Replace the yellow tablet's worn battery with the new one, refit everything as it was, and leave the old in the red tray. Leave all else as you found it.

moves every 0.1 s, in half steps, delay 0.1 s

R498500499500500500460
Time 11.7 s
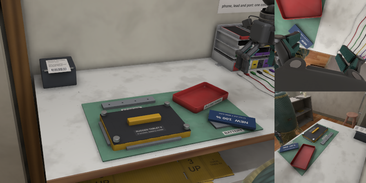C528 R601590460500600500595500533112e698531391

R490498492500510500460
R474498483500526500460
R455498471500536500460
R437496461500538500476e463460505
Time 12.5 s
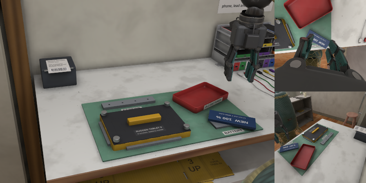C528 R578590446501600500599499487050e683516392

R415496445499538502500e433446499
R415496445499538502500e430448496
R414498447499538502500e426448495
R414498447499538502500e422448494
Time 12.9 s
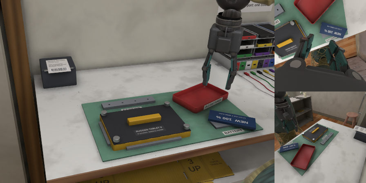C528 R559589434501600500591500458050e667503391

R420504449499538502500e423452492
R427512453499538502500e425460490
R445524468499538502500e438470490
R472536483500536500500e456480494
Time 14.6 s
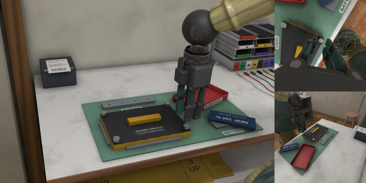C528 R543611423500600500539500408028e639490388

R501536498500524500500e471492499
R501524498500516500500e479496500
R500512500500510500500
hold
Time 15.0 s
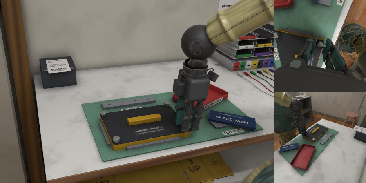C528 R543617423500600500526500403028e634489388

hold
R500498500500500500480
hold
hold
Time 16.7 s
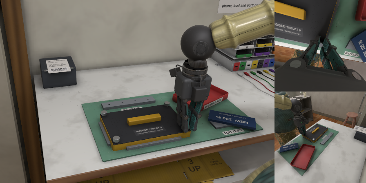C528 R543617423501600500587500549013e654516410

R498500499499394502500e522550530
R498500499500394500500e519546527
R498500499500396500500
R498500499499398502500e514542521
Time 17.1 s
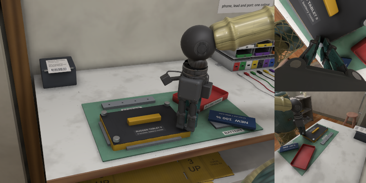C528 R543617423500600500525500597013e658525416

R498500499499396502500
R498500499498396499500e510542522
R498500499500396500500
R498500499500396500500e510536516
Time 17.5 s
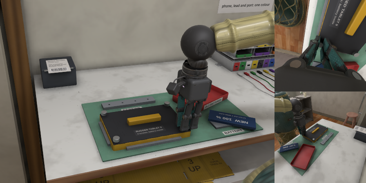C528 R543617423500600500448500586013e660534420

R498500499500398500500
R498500499497396501500e508534515
R498500499498396499500e507536517
R498500499500396500500
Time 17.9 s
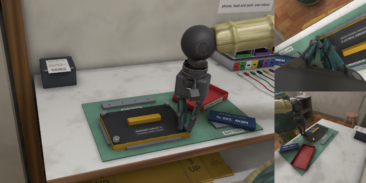C528 R543617423501600500403500523013e661541423

R498500499499396502500e506532513
R498500499499396502500
R498500499500396500500e503530511
R498500499500396500500
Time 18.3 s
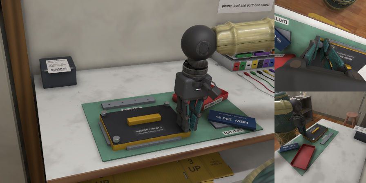C528 R543617423500600500416501446013e662548426

R498500499500410500500e503526509
R498500499500450500500
hold
hold
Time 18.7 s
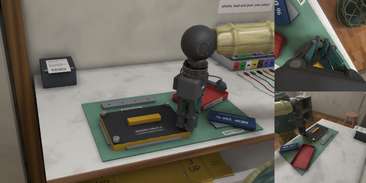C528 R543617423500600500445501416013e662551427

R498500499500500500511
R498500499500508500500
R498500499500546500500
R501500498500584500500e501478492
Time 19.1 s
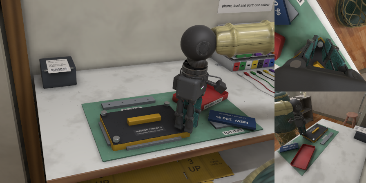C528 R543617423500600500433500425024e662550427

R501498498500600500500
R500500500500604500500e499474489
R498498499500604500500
R500498500500604500500e497474489
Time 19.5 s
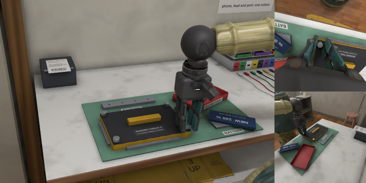C528 R543617423500600500400500494024e662544424

R500498500500604500500
R500500500500602500500e495470488
R498500499500602500500
R501500498500604500500e494468485
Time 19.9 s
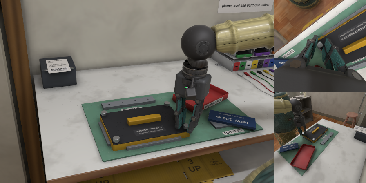C528 R543617423500600500426500567024e661537421

R500498500500604500500
R500498500500604500500e491466482
R498500499501604498500e490468484
R500500500501602498500
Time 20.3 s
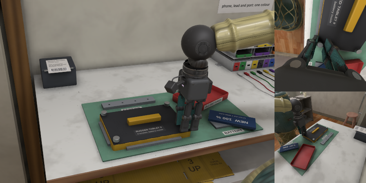C528 R543617423500600500497500600024e659529418

R500498500500602500500e488460479
R499498497500604500500e488462479
R500500500500604500500
R500500500500606500500e483456474
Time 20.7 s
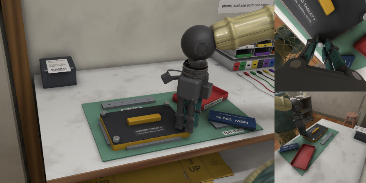C528 R543617423500600500569500572024e656520412

R498498499500608500500e481456473
R500498500501608498500e476452469
R500498500501608498500
R498498499500608500500e470446463
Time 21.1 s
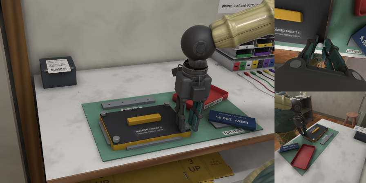C528 R543617423500600500600500498024e650509405

R498500499502608501500e468448462
R500500500500608500500
R500498500500596500484e463450459
R500498500500554500500
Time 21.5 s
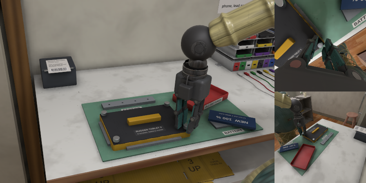C528 R543617423500600500568500427018e643497397

R500500500500502500500
R500500500500446500500e522528524
R500500500500406500500e539552542
R500500500500392500500e541560547
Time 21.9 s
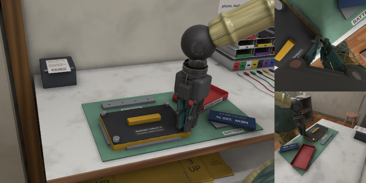C528 R543617423500600500587500451013e646502400

R500500500500390500500
R499500497500390500500e533558540
R499500497500390500500
R500500500497390501500e527554534
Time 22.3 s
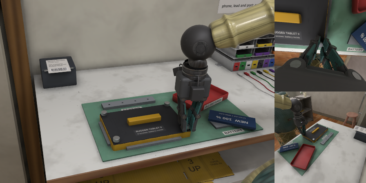C528 R543617423501600500594499533013e653514409

R498500499497392501500e525554533
R498500499500394500500
R498500499500396500500e517546526
R498500499499396502500
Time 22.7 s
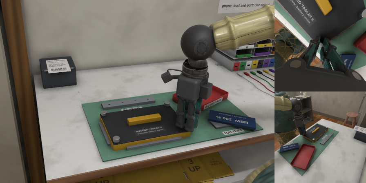C528 R543617423501600500540499591013e658525415

R500500500499396502500e514542521
R498500499500396500500
R498500499500396500500e508538520
R498500499500396500500
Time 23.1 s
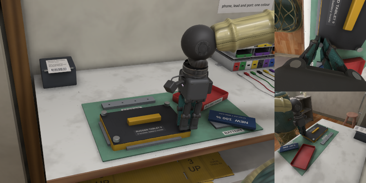C528 R543617423500600500462500593013e660533420

R498500499500396500500e507536517
R498500499500398500500
R498500499498398499500e506532515
R498500499498396499500
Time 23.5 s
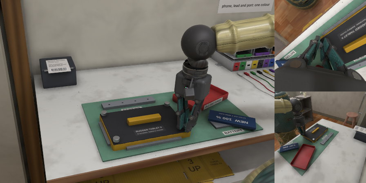C528 R543617423500600500408500538013e661540423

R498500499500396500500e506534515
R498500499499396502500
R498500499499396502500e507530511
R498500499500396500500
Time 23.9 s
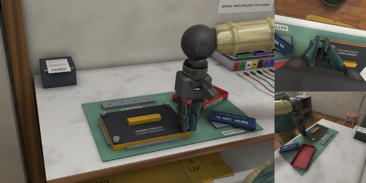C528 R543617423500600500408500460013e662547426

R498500499500396500500e503530511
R498500499500416500500
R498500499500458500500
hold
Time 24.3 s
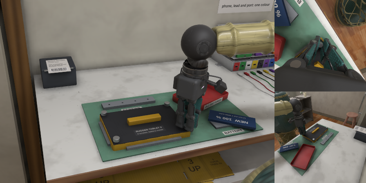C528 R543616423500600500445500416013e663551427

hold
R498500499500502500511
R498500499500508500500
R498500499500544500500e499492497
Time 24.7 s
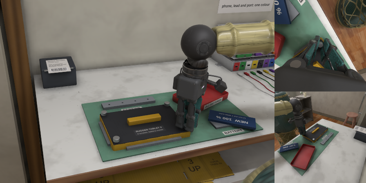C528 R543617423500600500443500418024e662551427

R500500500500584500500
R501500498500602500500e501474490
R501498498500604500500
R500500500500602500500e497474489
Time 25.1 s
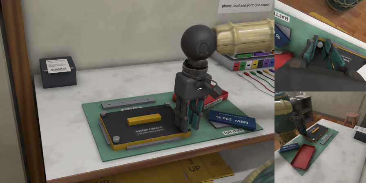C528 R543617423500600500403500475024e662546425

R500498500500604500500
R498500499500604500500e495470488
R498498499500602500500e495472490
R500500500500602500500
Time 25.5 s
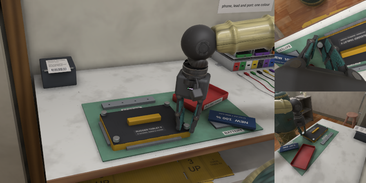C528 R543617423500600500414500551024e661539423

R500500500501604498500e494468485
R498498499501604498500
R500500500500604500500e493466483
R500498500500604500500e495468484
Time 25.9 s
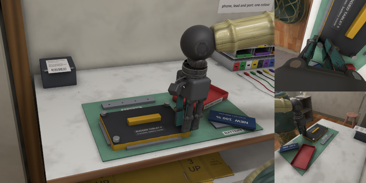C528 R543617423500600500477500597024e660532419

R501498498500602500500
R498500499500602500500e490462480
R498498499501604498500e487462481
R500500500501604498500
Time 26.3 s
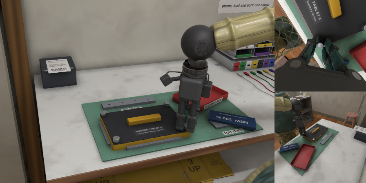C528 R543617423500600500553500585024e657524415

R500500500500606500500e485456474
R501498498500608500500e483456474
R502500501500608500500e478452470
R498500499500608500500e475450467
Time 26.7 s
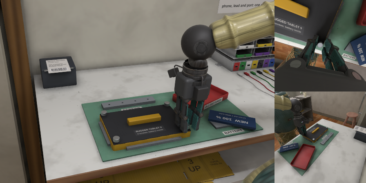C528 R543617423500600500598500518024e653513408

R498498499501608498500e470448463
R500498500501608498500e467446460
R500498500502608501500e464444457
R500498500502610501500e459442453
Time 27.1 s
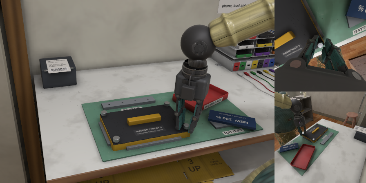C528 R543617423500600500580500440024e646501400

R501500498500610500500
R500500500500594500484e452452453
R500498500500552500500
R500500500500502500500
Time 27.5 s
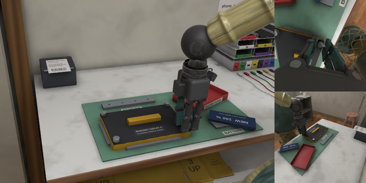C528 R543616423500600500527500404013e637491390

R500500500500446500500e527528528
R500500500500406500500e547552549
R500500500500392500500e552562555
R500500500500390500500
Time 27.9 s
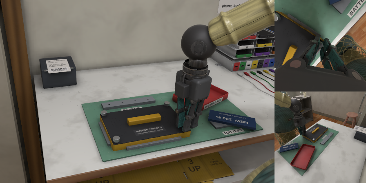C528 R543616423500600500575500434013e645500399

R498500499500390500500e541560547
R498500499498390499500
R498500499498390499500e533558540
R498500499499390502500
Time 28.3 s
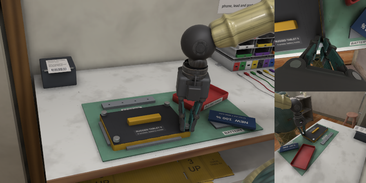C528 R543616423501600500599499512013e652512408

R498500499499390502500e527554534
R498500499500392500500
R498500499498394499500e518548529
R498500499498396499500
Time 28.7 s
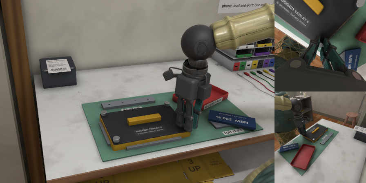C528 R543616423501600500558499582013e657523414

R500500500499396502500e516544522
R498500499499396502500e516544522
R498500499500396500500
R498500499500396500500e511538518
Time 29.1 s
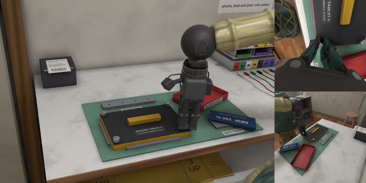C528 R543616423500600500482500598013e660531419

R498500499500396500500
R498500499497396501500e507538517
R498500499498398499500
R498500499500398500500e505534516
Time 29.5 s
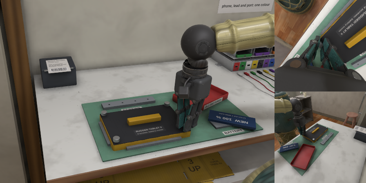C528 R543616423501600500417500556013e661539422

R498500499499396502500
R498500499499396502500e506532513
R498500499500396500500
R498500499500396500500e500532513
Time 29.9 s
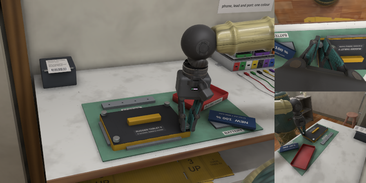C528 R543616423500600500402500479013e662546425

R498500499500396500500
R498500499499396502500e501532511
R498500499500416500500
R498500499498458499500
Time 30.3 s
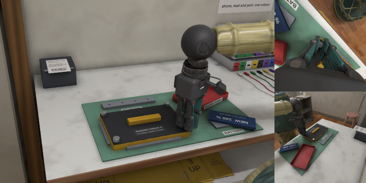C528 R543616423500600501442501419013e662552427

hold
hold
R498500499500502500511
R498500499500508500500
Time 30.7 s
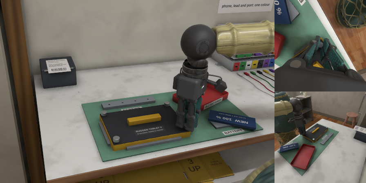C528 R543616423501600500445500416013e662552428

R498500499500544500500e499492497
R500500500500584500500
R501498498500602500500e501474490
R499498497500604500500
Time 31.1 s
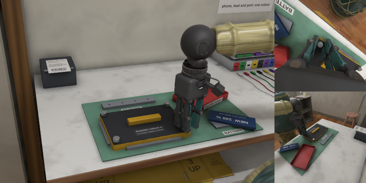C528 R543616423500600500410500456024e662548426

R500500500500604500500e497474489
R500500500500604500500
R500500500500602500500e497472489
R498498499501602498500
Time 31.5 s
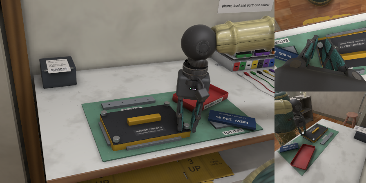C528 R543616423500600500406500533024e662542423

R500500500501604498500e494470487
R500498500502604501500
R500500500500604500500e494470485
R499498497500604500500
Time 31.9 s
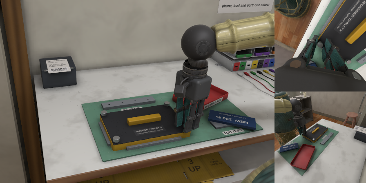C528 R543616423500600500458500591024e660535420

R498500499500602500500e491466482
R500498500500602500500e490468484
R500500500500604500500
R500498500501604498500e486460479
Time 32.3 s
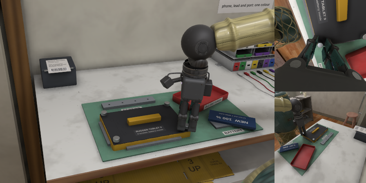C528 R543617423500600500536500593024e658526416

R499498497501604498500
R500500500500606500500e485458476
R500498500500608500500e483458474
R500498500500608500500e480454470
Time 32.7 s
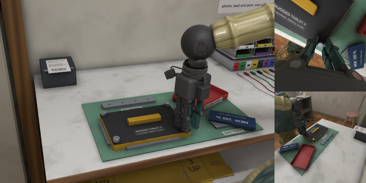C528 R543616423500600500592500538024e655517411

R498500499500608500500e475450467
R498500499500608500500e471448465
R500498500501608498500e468446462
R500498500501608498500e464444457
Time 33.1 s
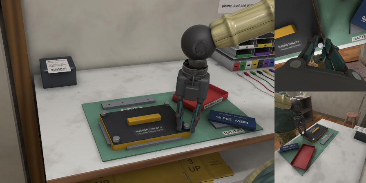C528 R543616423500600500590500457024e648505403

R500500500502610501500e460444454
R500500500502608501500
R500498500500594500484e456450454
R499498497500554500500
